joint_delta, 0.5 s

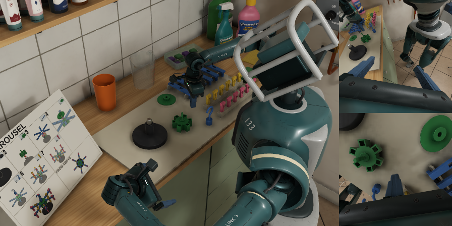R joints 91 83 -101 119 -95 81 5, 358 -378 65, 0 0 -100, 51 -86 0, 0. L joints 105 66 -111 109 -32 73 -117, 348 173 184, -37 -71 -59, -65 66 -38, 110. Torso joints 447. Base. Camera 138 927 1091, 19 -75 -63, -97 -24 0

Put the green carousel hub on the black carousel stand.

R534503544504541569497526 B500500500
